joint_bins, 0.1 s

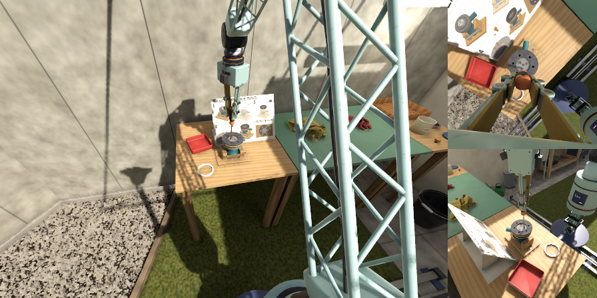R joints -1 33 93 0 54 59, 828 9 312, 0 0 -100, -85 -52 0, 31. Torso joints 162. Base. Camera 61 195 778, 73 -14 -67, -19 -98 0

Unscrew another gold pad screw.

127 127 129 126 127 99 32 128 128 128 128
